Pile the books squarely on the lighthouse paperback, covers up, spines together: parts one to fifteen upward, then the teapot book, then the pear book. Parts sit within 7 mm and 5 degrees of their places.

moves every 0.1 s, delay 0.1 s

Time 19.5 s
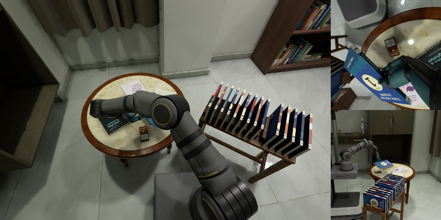C553 R476653361583517554486599491006t513529604i520547606m505547605e509587314

B520569512
B520567512
B519564511
B517559510
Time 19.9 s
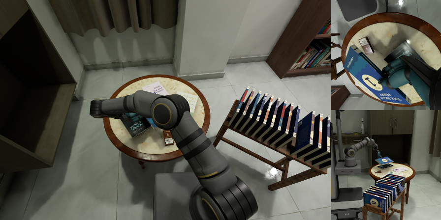C553 R476653361583517554486599491006t513529604i520547606m505547605e506587315

B515554509
B514547508
B512539506
B509530505
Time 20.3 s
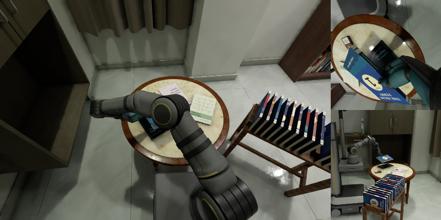C553 R476653361583517554486599491006t513529604i520547606m505547605e508587314

Rt502521491i498490496m499492496 B506522504
B504512502
hold
hold
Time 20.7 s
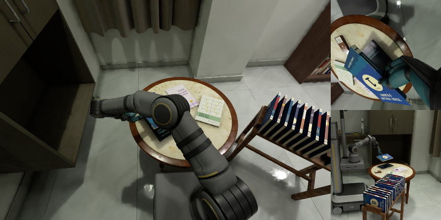C553 R476653361583517554486599491006t513529604i520547606m504547605e506586315

hold
hold
hold
hold
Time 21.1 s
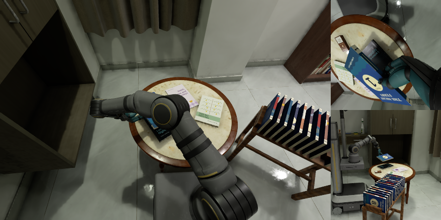C553 R476653361583517554486599491006t513529604i519547606m504547605e506587315

hold
R502508500
R504519500
R506536500499501499500
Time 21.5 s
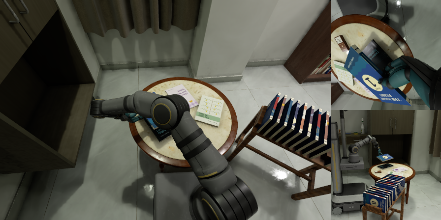C553 R476655361583517554486599491006t513529604i519547606m504547605e505588315

R508549500
R507552500498501499500
R506548500498500501500m500493497
R503537499495500506500
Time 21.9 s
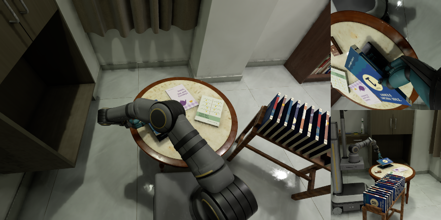C553 R478672361583517552486598489006t513529604i519547606m504547605e503597317

R501528499492500513500
R500521499489501520500e525496515
R500517499488501523500e533492517
R500513500489501521500
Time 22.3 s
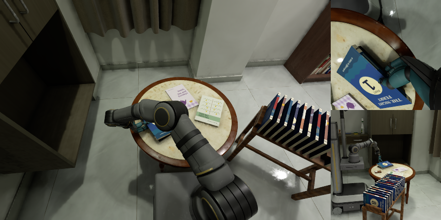C553 R478681361580534550472594481006t513530604i520548606m505548605e506598319

R500509500491500516500t502519492i498487495m500490495
R500505500
R500502500497500505500t502516494i497485494m500488494
hold
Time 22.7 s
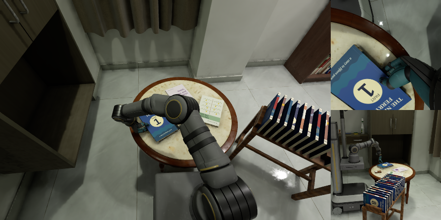C553 R478685361572552546456586472006t513532603i521550606m506550607e515596323

R501500500
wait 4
Rm498487493
hold
hold
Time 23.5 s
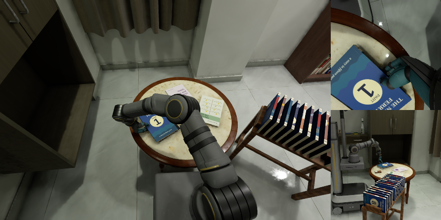C553 R478685361572552545456585472006t512531603i520550606m504550606e515596323

R502498502497500505500t501508497i499492497m500493497
R504497503494500509500t501500500i501500500m501500500
R505497504492500512500t500499500i500501500m501501500
R506499503491500513500t500498500i499501499m501501499
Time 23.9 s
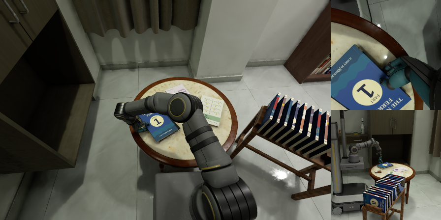C553 R479684361568559543450580468010t512530603i521553607m505552607e519595324

R505500503491500513500t500498500i499500499m500501499
R505501502491500513500t500497500i499501499m500502499
R504501503492500513500t500491501i499507499m500508499
R503501502492500512500t501489501i500506499m500507498
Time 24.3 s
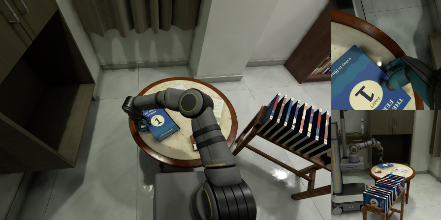C553 R480685362558573536439569461018t512526603i519556606m505556606e528594327

R498501498494499508500t501489501m500505499
R491501493496497504500t500495501i501500500
R486500490499495501500t500501500i501499500
R485498491500493500500t500504500
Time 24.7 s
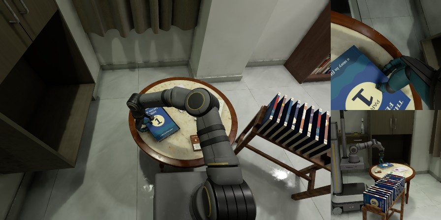C553 R477685361552579533435562456029t513517605i520559605m505558605e530595327

R488492497500491500500i500499500
R492488503500490500500
R498488508500492500500m500499500
R503493508500494500500
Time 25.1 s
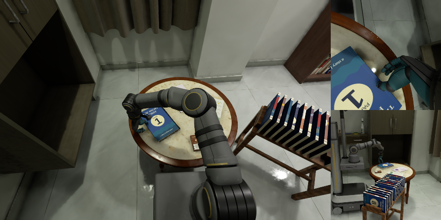C553 R474682361548579539440562449026t513520604i520558605m505560605e528595327

R505497507
R505499504m500499500
R504500503
R504500502
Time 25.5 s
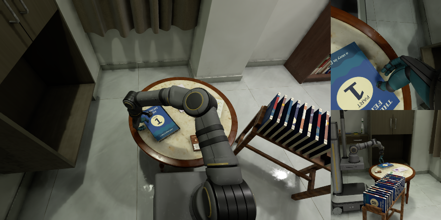C553 R475682363547579540441562447025t513521604i520558605m505558605e529595327

R504500502
R504499502
R504499503
R504499503
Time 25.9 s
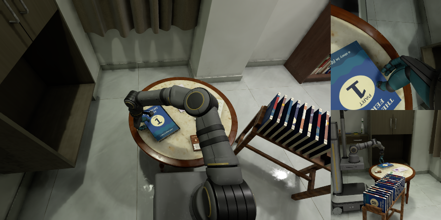C553 R476682363547579540441562447025t513520604i520558605m505558605e530595327

R504500502
R504500502
R504500502
R504499503
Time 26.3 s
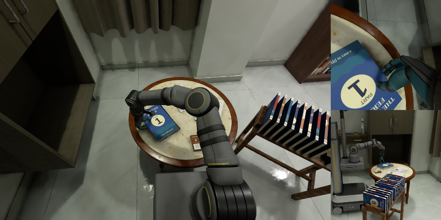C553 R478682364547579540441562447025t513520604i520558605m505558605e531594327

hold
R503499502
hold
R502500501
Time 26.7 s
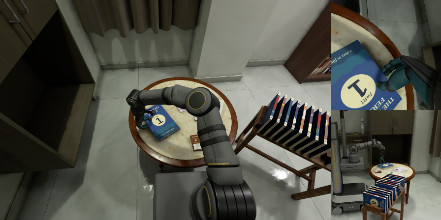C553 R478682365547579540441562447026t513520604i520558605m505558605e531594327

hold
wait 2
R494495495t500502500m500498500
R489488490t500503500i500498500m500499500e497495498
R488470489t500507498i500496499m500497499e500486496
